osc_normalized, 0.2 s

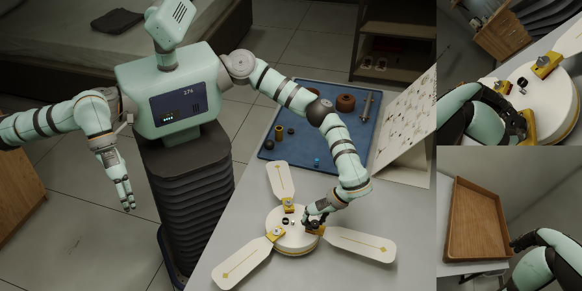R 469 -241 1232, 0 0 -100, 100 0 0, 81, tips 13 -10 103, 18 89 104, 3 90 105. L 534 248 900, 0 1 -100, 29 96 1, 19, tips 14 -23 104, 17 -55 105, 4 -55 105. Base. Camera 1167 -215 1938, -71 21 -67, 37 92 -10

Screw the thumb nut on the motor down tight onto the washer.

[0.000, 0.000, 0.000, 0.000, 0.000, 0.000, -1.00, 0.000, 0.000, 0.000, 0.000, 0.000, 0.000, 0.000, 0.000, 0.000, 0.000, 0.002, 0.006, 0.006, 0.002, 0.150, 0.86, 0.025, 0.156, 0.056, 0.003, -0.099, 0.037, -0.002, -0.028, 0.012, 0.000, 0.000, 0.000]
